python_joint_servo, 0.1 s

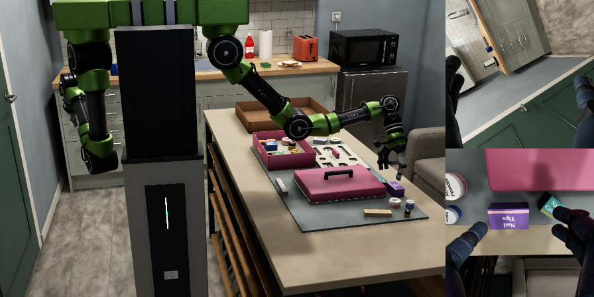R joints 91 37 67 -39 -96 -107, 1 -827 96, 1 1 -100, 99 14 1, 76, tips 0 -47 145, 12 46 147, -12 46 147. L joints 26 -3 142 0 -109 -48, 498 349 247, 89 -10 -45, -36 45 -82, 126, tips 0 75 145, 12 -74 147, -12 -74 147. Torso joints 688. Base. Camera -1467 -47 827, 92 -10 -38, -11 -99 -2
right.servo_j([1.590, 0.647, 1.174, -0.682, -1.667, -1.861])
right.gripper.move(0.076)
right.move_thumb(0.000, -0.047, 0.145)
right.move_index(0.012, 0.046, 0.147)
right.move_middle(-0.012, 0.046, 0.147)
left.servo_j([0.458, -0.052, 2.471, 0.007, -1.902, -0.833])
left.gripper.move(0.126)
left.move_thumb(0.000, 0.075, 0.145)
left.move_index(0.012, -0.074, 0.147)
left.move_middle(-0.012, -0.074, 0.147)
torso.move(0.688)
base.move(0.000, 0.000, 0.000)

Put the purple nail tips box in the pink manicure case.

right.servo_j([1.609, 0.708, 0.988, -0.692, -1.592, -1.734])
left.servo_j([0.459, -0.051, 2.469, 0.007, -1.901, -0.833])
